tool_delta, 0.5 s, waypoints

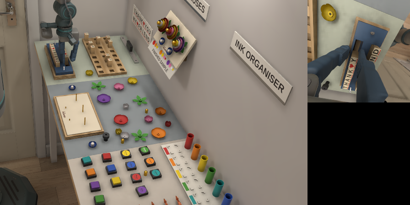R -274 990 1497, -2 100 0, -93 -2 -37, 26. Base. Camera 1886, 8 62 78, 99 -13 0

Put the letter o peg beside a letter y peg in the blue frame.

R500501488 B500500500
